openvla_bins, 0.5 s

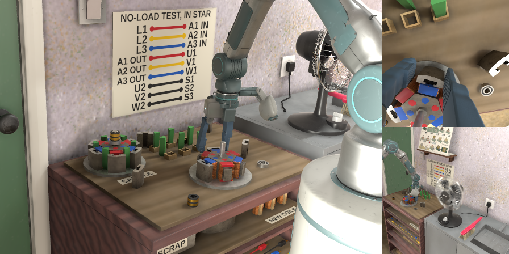R 91 63 1455, -6 94 34, 97 -2 22, 56. Camera 604, 6 -94 -34

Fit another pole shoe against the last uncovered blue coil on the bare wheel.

129 122 126 128 128 128 154
